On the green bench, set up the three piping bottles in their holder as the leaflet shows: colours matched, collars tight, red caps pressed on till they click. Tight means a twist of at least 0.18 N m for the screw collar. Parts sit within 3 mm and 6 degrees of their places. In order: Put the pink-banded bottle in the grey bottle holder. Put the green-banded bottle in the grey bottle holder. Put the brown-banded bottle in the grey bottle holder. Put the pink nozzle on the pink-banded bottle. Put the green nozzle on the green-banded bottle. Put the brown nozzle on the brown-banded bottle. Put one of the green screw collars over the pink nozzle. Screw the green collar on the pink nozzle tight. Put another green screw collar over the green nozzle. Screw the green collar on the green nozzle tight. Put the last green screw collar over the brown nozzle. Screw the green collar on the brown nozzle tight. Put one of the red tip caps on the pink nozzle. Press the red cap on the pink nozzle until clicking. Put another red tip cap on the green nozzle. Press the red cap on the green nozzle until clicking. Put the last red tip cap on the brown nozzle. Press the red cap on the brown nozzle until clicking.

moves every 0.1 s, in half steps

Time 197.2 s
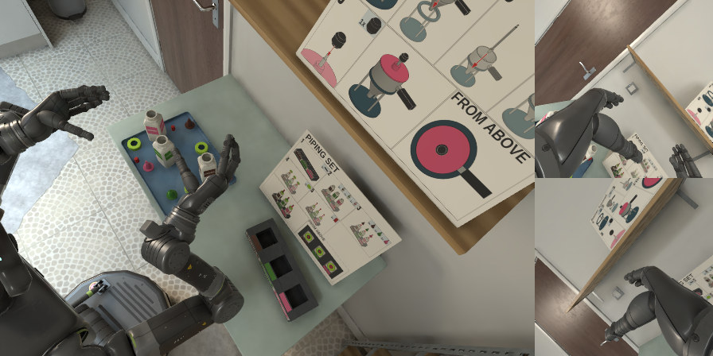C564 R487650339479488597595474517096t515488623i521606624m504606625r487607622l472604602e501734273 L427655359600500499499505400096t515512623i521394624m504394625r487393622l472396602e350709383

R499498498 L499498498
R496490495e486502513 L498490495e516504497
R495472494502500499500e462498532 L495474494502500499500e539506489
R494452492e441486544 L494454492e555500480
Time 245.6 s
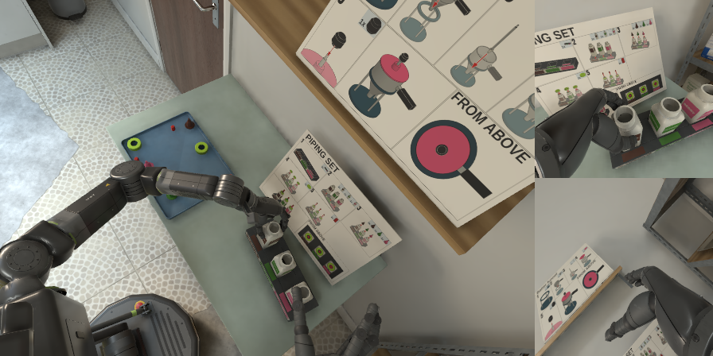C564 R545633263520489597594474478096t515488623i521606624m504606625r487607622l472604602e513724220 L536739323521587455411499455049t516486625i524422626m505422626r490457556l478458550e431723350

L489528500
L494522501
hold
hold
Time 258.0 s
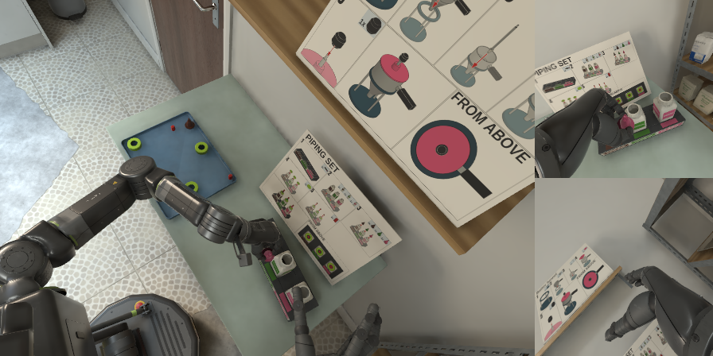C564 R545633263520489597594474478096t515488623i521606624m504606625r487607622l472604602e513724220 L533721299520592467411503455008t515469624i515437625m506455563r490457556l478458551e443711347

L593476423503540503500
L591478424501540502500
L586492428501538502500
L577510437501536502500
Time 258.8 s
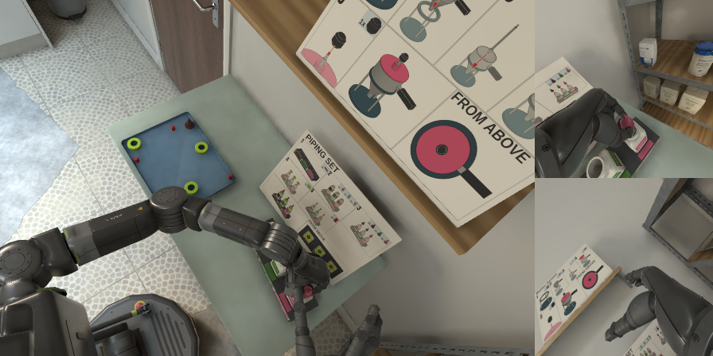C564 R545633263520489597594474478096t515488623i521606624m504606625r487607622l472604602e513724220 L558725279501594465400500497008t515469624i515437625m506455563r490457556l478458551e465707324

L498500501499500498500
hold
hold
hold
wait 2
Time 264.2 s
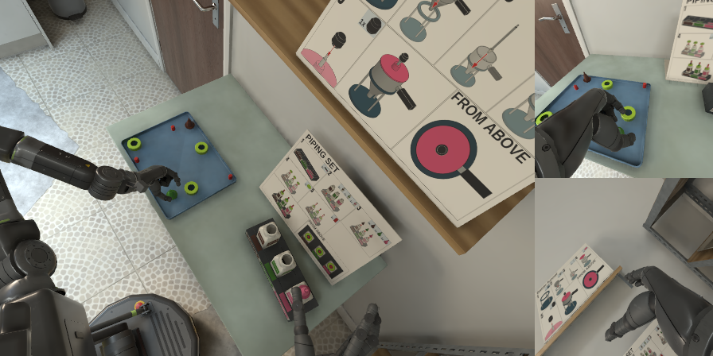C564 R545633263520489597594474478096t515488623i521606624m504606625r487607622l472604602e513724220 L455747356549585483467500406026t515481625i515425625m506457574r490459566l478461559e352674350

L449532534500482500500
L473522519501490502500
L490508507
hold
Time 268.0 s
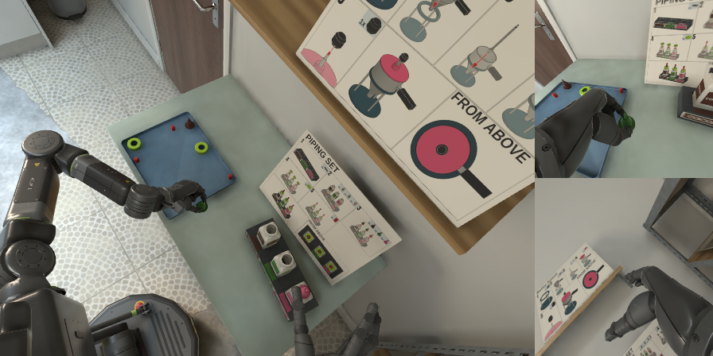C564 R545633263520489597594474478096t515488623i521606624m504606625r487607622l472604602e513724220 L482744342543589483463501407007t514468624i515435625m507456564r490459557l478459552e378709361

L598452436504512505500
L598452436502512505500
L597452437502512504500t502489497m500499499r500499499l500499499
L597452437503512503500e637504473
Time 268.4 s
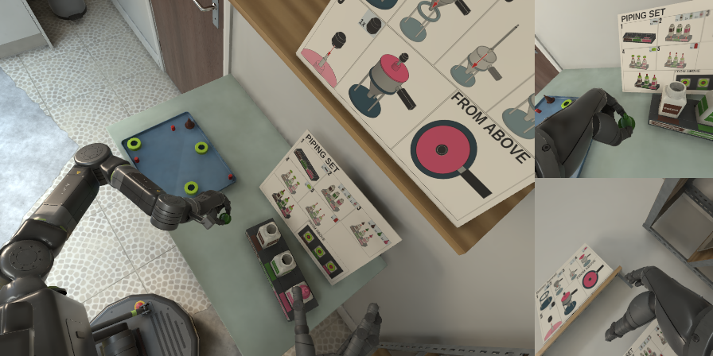C564 R545633263520489597594474478096t515488623i521606624m504606625r487607622l472604602e513724220 L501735330539590481455500411008t515468624i515435625m507455563r490458556l478459551e407719360

L597452437503512503500e630490468
L598452436504512505500e627480460
L597452437502512505500e617476454
L597452437503512503500e610470448
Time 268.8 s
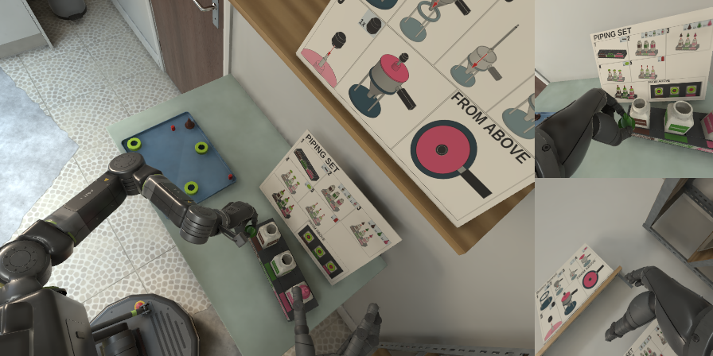C564 R545633263520489597594474478096t515488623i521606624m504606625r487607622l472604602e513724220 L520727318534592480448500415008t515468624i515435625m507454563r490457556l478458551e432716352

L596452435503512503500e602464443
L596454435503512503500e597460439
L591464439502512504500
L585484444502510504500
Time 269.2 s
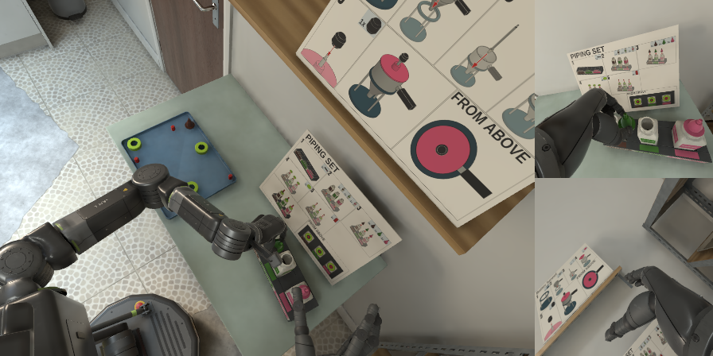C564 R545633263520489597594474478096t515488623i521606624m504606625r487607622l472604602e513724220 L539719306529593479441500419008t515468624i515435625m507454563r490457556l478458551e451708341

L566510457501508502500
L542536472503506501500
L517542490500504500500
L504528498
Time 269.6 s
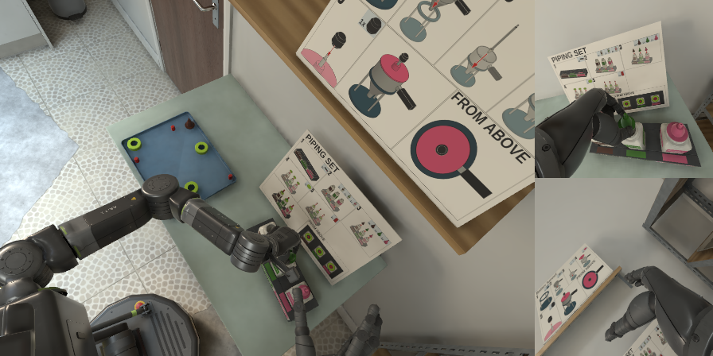C564 R545633263520489597594474478096t515488623i521606624m504606625r487607622l472604602e513724220 L547725301526594479438500421008t515468624i515435625m507454563r490457556l478458551e458709334

hold
hold
hold
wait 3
L496498500
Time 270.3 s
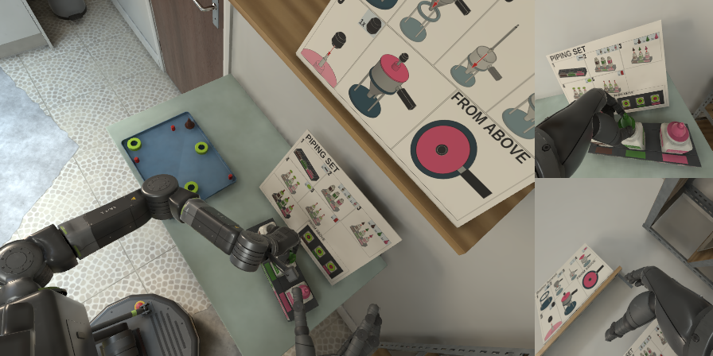C564 R545633263520489597594474478096t515488623i521606624m504606625r487607622l472604602e513724220 L547726301527594478438500421008t515468624i515435625m507454563r490457556l478458551e457710334

hold
hold
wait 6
L497504497501500502500
L493512494500500504500
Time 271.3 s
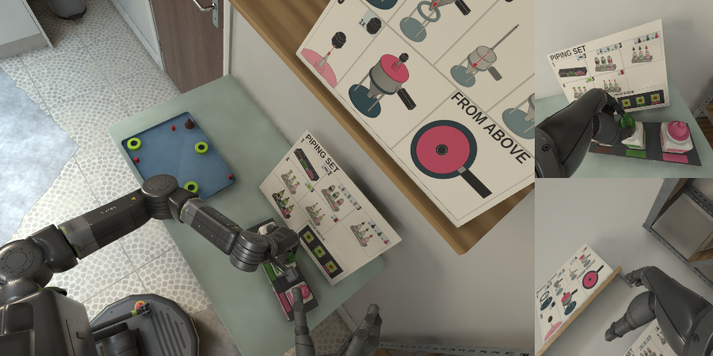C564 R545633263520489597594474478096t515488623i521606624m504606625r487607622l472604602e513724220 L546726301526594479438499421008t515468624i515435625m507454563r490457556l478458551e457710334

L495514494
L497510497
L501506497499500498500
L501504497498500495500
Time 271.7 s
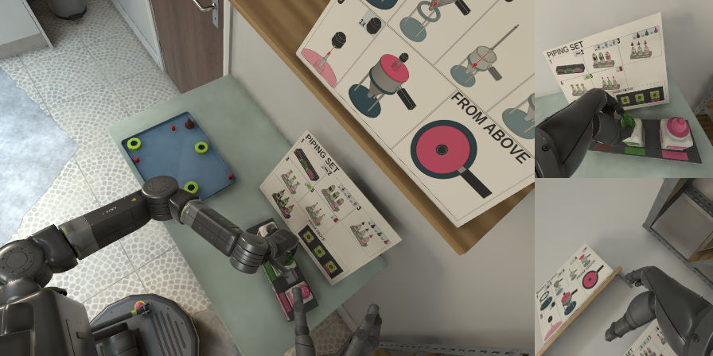C564 R545633263520489597594474478096t515488623i521606624m504606625r487607622l472604602e513724220 L546729301526594478438498421008t515468624i515435625m507454563r490457556l478458551e457711334

L497502499493500490500
L493504503488500483500
L490508507485500481500e464530527
L490510507485500481500
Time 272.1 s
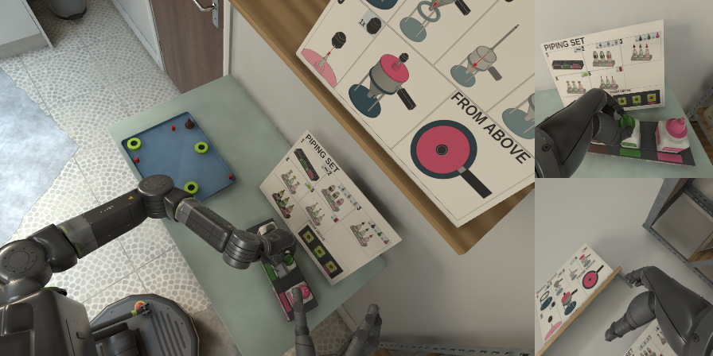C564 R545633263520489597594474478096t515488623i521606624m504606625r487607622l472604602e513724220 L546730301535589471438499422008t515468624i515435625m507454563r490457556l478458551e453716337

L491504504490500487500
hold
hold
L500500500
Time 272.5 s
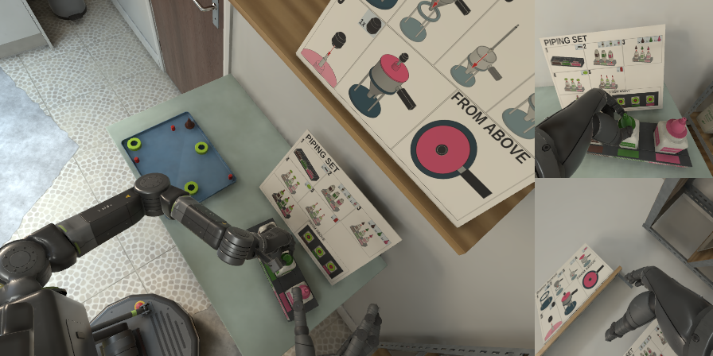C564 R545633263520489597594474478096t515488623i521606624m504606625r487607622l472604602e513724220 L545730301539586468438499422008t515468624i515435625m507454563r490457556l478458551e450718339

hold
Lt501494498i501504499
Lt500499500i500500501
L499498498500502500500t500501500i500499500
Lt500502500i500498500
L496484502t500502500i500498500
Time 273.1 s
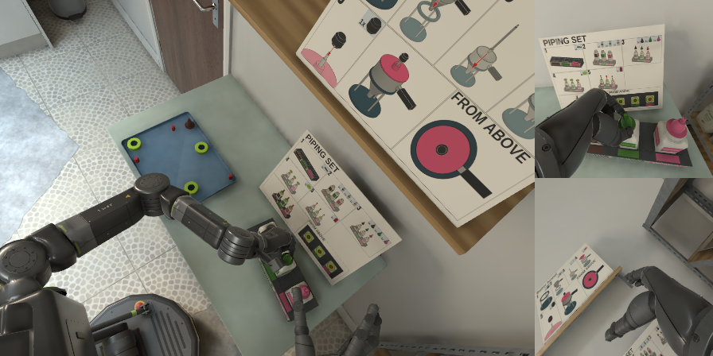C564 R545633263520489597594474478096t515488623i521606624m504606625r487607622l472604602e513724220 L545730301539586468437499422010t515470625i515434625m507454563r490457556l478458551e450718339

L490456507t500503500i500497500
L478440523500496500500t500511500i499490500m500501504r500500503l500501503
L463454545500490500500m500501506r500501504
L448482570501482502500i500495500m500500506r500502507l501502506e456492539
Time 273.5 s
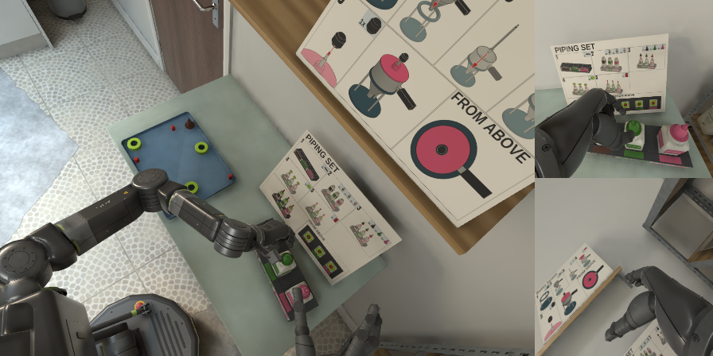C564 R545633263520489597594474478096t515488623i521606624m504606625r487607622l472604602e513724220 L542722305539586469439499420023t515479625i515425625m507455566r490458559l478459553e448715342

L438502587502478504500m499500506l501501503e440500547
L432512598500476504500m499501505r500500503e430504549
L431520599500476504500m500501504r500500502l500500502e427510546
L431520599500474504500r500500502e423508543
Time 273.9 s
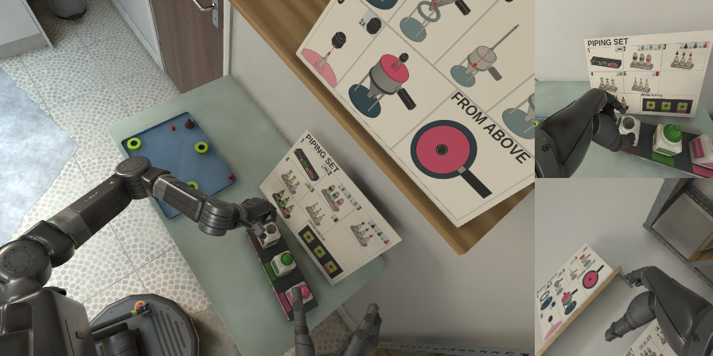C564 R545633263520489597594474478096t515488623i521606624m504606625r487607622l472604602e513724220 L529725324542587475452498412026t515481624i515425625m506456573r490459564l478460556e435715351

L431520599502474504500r500500502
L431518601502474504500m500500501r500500502l500500502
L431520601502476504500
L431518599502476504500
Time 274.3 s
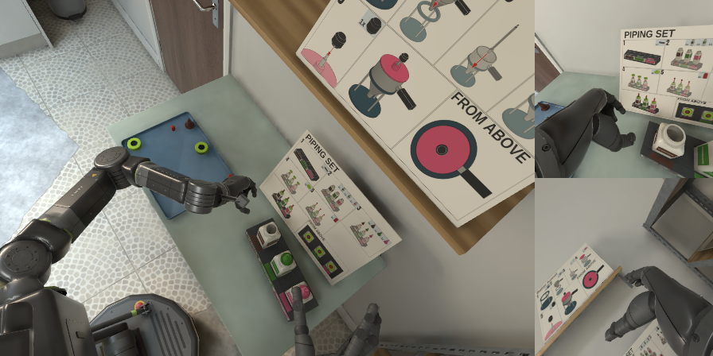C564 R545633263520489597594474478096t515488623i521606624m504606625r487607622l472604602e513724220 L516729344544588483468497405026t515481624i515425625m506456574r490459566l478460559e420716357

L431520599502474504500e420492523
L431520599502474504500e423486519
L431520601502474504500e426484516
L432518598500474504500
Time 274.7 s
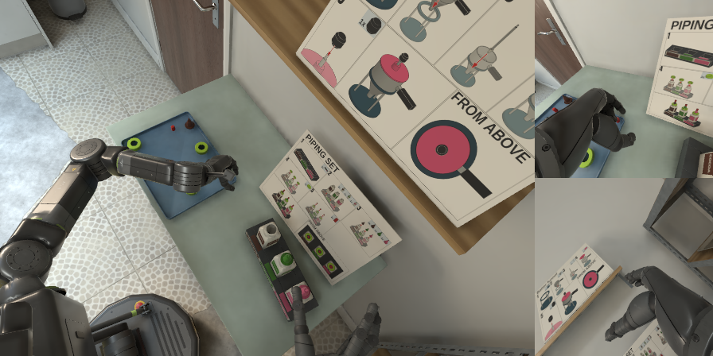C564 R545633263520489597594474478096t515488623i521606624m504606625r487607622l472604602e513724220 L503733364544589491485498401026t515481624i515425625m506456574r490459566l478460559e405714361

L432518598500474504500
L432518598502474504500
L431520601502474504500
L432518598502474504500
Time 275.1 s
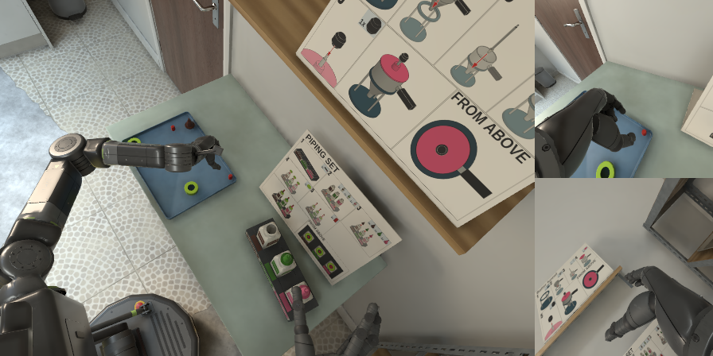C564 R545633263520489597594474478096t515488623i521606624m504606625r487607622l472604602e513724220 L490737384542591499502497400026t515481624i515425625m506456574r490459566l478460559e393712362

L431518599502474504500
L432518598502474504500l501501500e459480501
L431520601502474504500
L431518601502474504500
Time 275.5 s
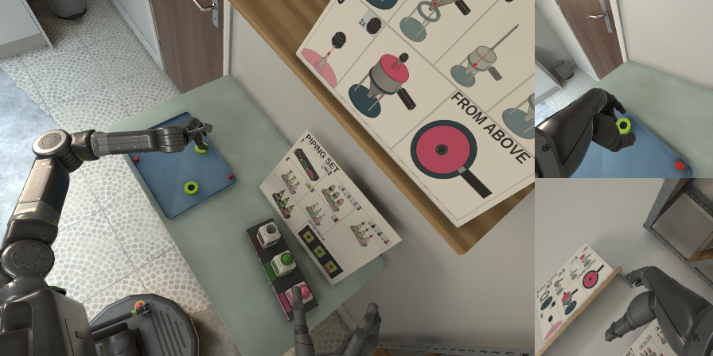C564 R545633263520489597594474478096t515488623i521606624m504606625r487607622l472604602e513724220 L476742404540592506519498402026t515481624i515425625m506456574r490459566l479461560e384709362

L432518598502476504500
L434520598502476504500
L435522595502474504500
L442526585502476504500
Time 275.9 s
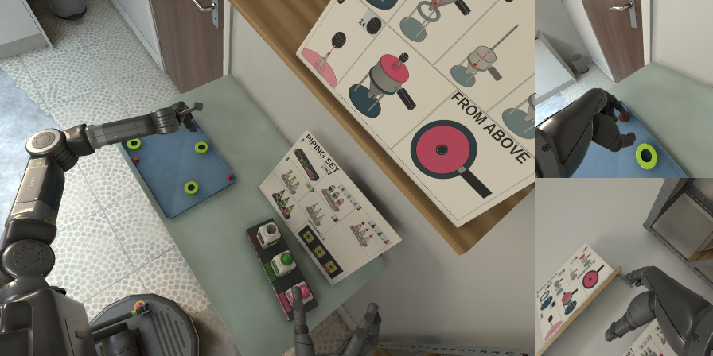C564 R545633263520489597594474478096t515488623i521606624m504606625r487607622l472604602e513724220 L463746423536592512535499406026t515481624i515425625m506456574r490459566l479461559e382708362

L455530566503482503500
L471526542503488501500
L486514517
hold
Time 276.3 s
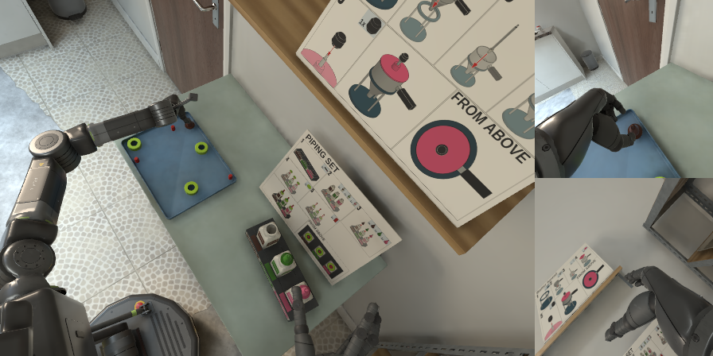C564 R545633263520489597594474478096t515488623i521606624m504606625r487607622l472604602e513724220 L457752434534593516544500410026t515481624i515425625m506456574r490459566l479461559e383710362

hold
hold
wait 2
L500496496
hold
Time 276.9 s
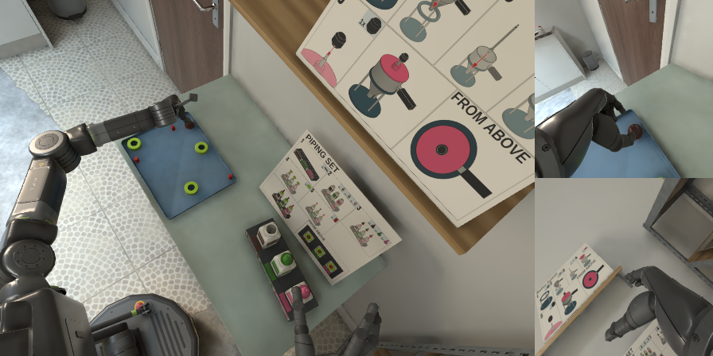C564 R545633263520489597594474478096t515488623i521606624m504606625r487607622l472604602e513724220 L457752433534593517544500410026t515481624i515425625m506456574r490459566l479461559e383710362

L500496496
hold
hold
L504522500
L509546500
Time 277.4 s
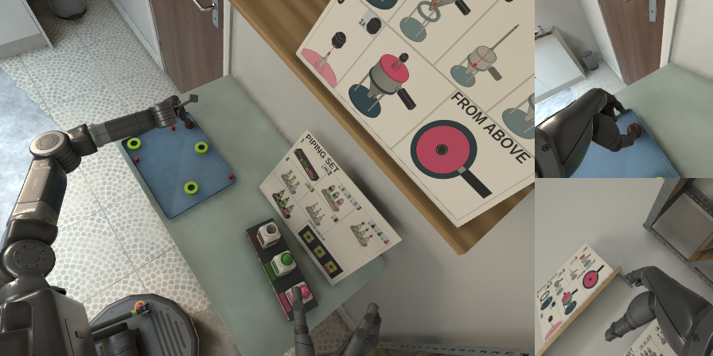C564 R545633263520489597594474478096t515488623i521606624m504606625r487607622l472604602e513724220 L457754433534593516544500410026t515481624i515425625m506456574r490459566l479461559e383710362

L512560501
L510550502e517516499
L507532501
L504512498
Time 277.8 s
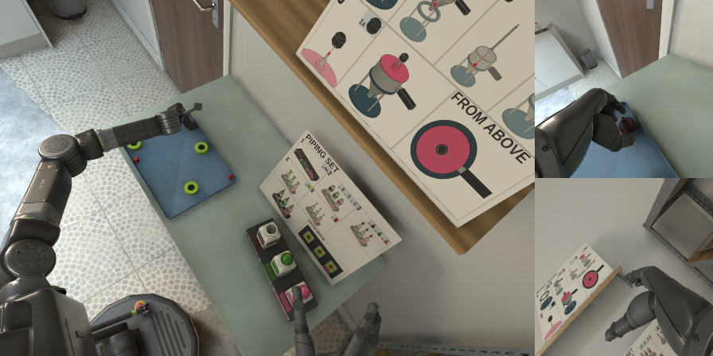C564 R545633263520489597594474478096t515488623i521606624m504606625r487607622l472604602e513724220 L459763434534593516544500410026t515481624i515425625m506456574r490459566l479461559e386714361

hold
hold
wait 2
Lt500495500i500504500
hold
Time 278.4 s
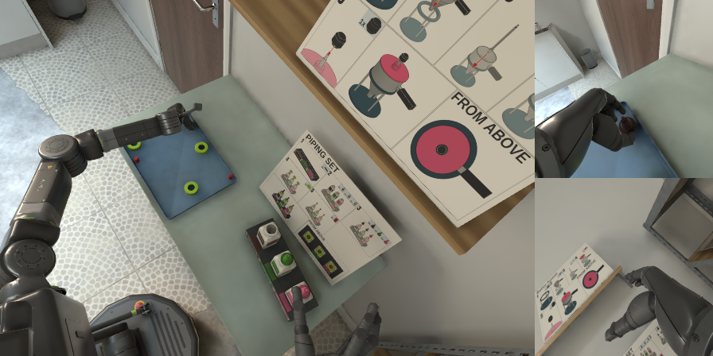C564 R545633263520489597594474478096t515488623i521606624m504606625r487607622l472604602e513724220 L459764434534593517544500410022t515479625i515427625m506456574r490459566l479461559e386714361

Lt500495500i500504500
Lt500495500i500504500
Lt500496500i500504500
Lt500496500i500504500
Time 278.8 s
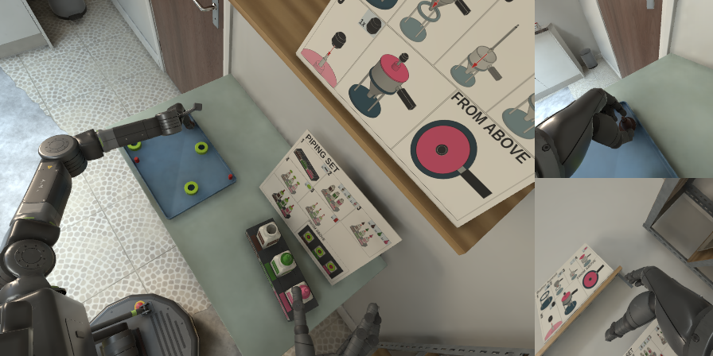C564 R545633263520489597594474478096t515488623i521606624m504606625r487607622l472604602e513724220 L459763434534593517544500410014t515473625i515431625m506456574r490459566l479461559e386714361

Lt500495500i500504500
Lt500495500i500504500
Lt500495500i500504500
Lt500495500i500504500
Lt500497499i500503499r500500499
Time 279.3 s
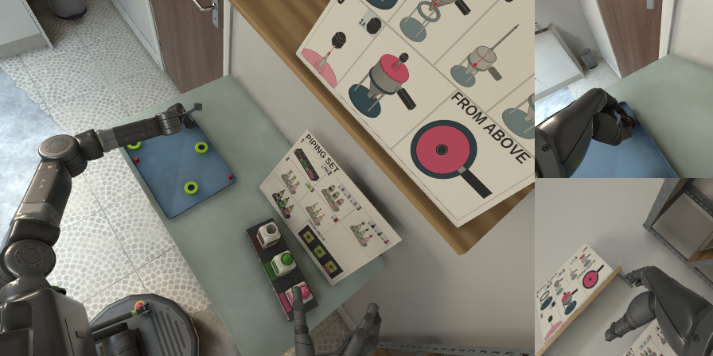C564 R545633263520489597594474478096t515488623i521606624m504606625r487607622l472604602e513724220 L459763434534593517544500410008t515469625i515435626m506456574r490459566l479461559e386714361

Lt501493497i501507498m500500497r500500497l500499498
Lt501489496i502511497l501500497
Lm500500497r500500497l501500497
L501484493500502500500m500500497r500500497l501500497
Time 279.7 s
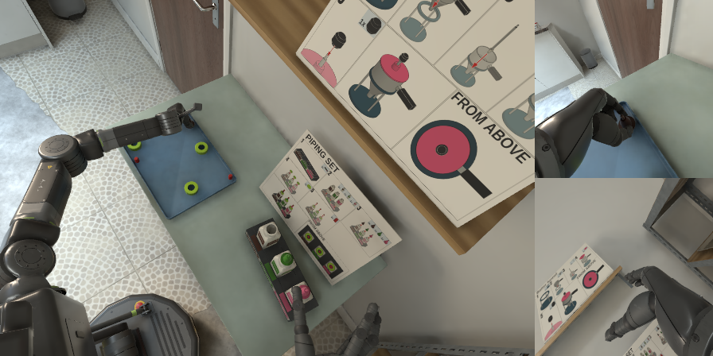C564 R545633263520489597594474478096t515488623i521606624m504606625r487607622l472604602e513724220 L459764434534593517544500410007t515468624i516436625m506456571r490460563l479461557e386714361

L509462485501504502500t501491498i501509498m500500497r500500497
L522446466501510502500t501495499i500505499m500500497r500500497l500500498
L539448441499518503500t501496499i500504499m500500497r500500497l500499498
L553458417500524504500m500500497r500499498l500499499
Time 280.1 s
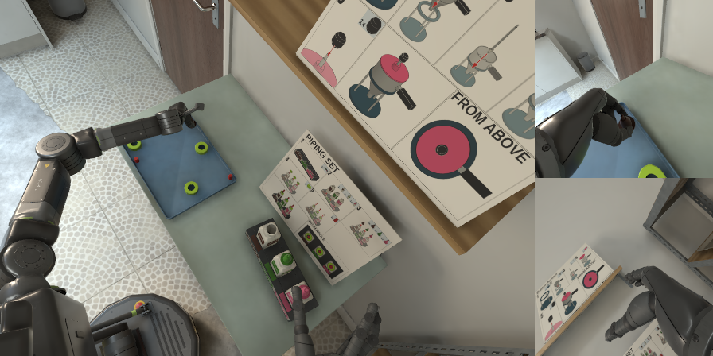C564 R545633263520489597594474478096t515488623i521606624m504606625r487607622l472604602e513724220 L463756428534593515538501407007t515468624i516435626m507456568r490460560l479461554e385712362

L564464403501528506500m500500499
L569464399501528506500t500494498i500506498
L569464399500530504500t500493498i500507498m500500499r499499499l500499500e525500502
L569464399500530504500t500494499i500505499l500499499e529498502
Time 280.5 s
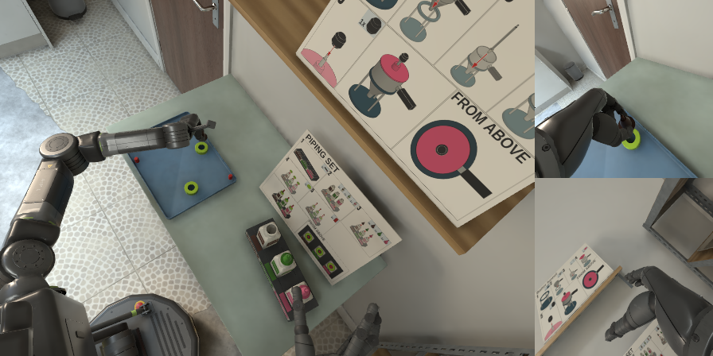C564 R545633263520489597594474478096t515488623i521606624m504606625r487607622l472604602e513724220 L476749410532594509520502402007t515468624i515436625m507456566r490459559l479460553e388712362

L568466397500530504500t501493498i501506498m500499499
L568466397500528504500t501496499i501504499
L569464399500528504500m500500501l500500501
L569464399501530506500t500496499r500500501
